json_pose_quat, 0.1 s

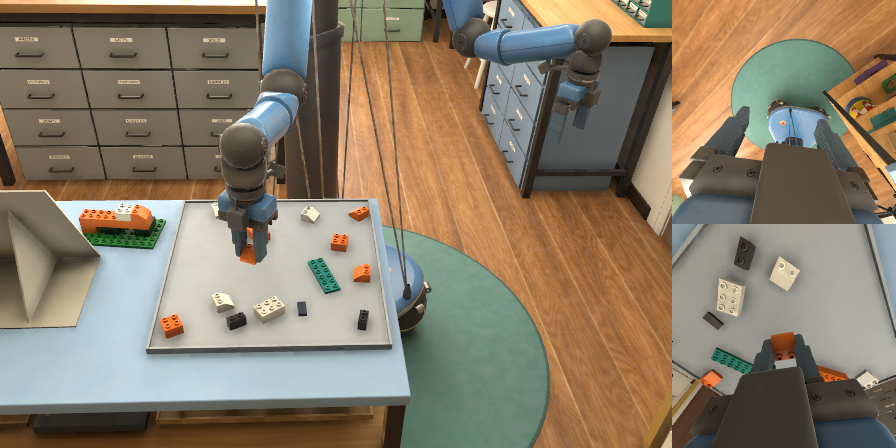R 385 -581 940, 1 0 -100, -90 -43 -1, 30. L 551 217 983, 0 0 -100, 0 -100 0, 94. Base. Camera 1158 -1092 1698, -58 55 -60, 67 74 2
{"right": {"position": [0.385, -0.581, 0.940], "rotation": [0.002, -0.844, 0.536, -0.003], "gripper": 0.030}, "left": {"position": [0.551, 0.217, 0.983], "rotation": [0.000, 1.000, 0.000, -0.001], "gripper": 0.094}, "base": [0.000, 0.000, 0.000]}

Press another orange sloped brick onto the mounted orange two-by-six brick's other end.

{"right": {"position": [0.345, -0.597, 0.949], "rotation": [-0.002, -0.803, 0.596, 0.000], "gripper": 0.000}}
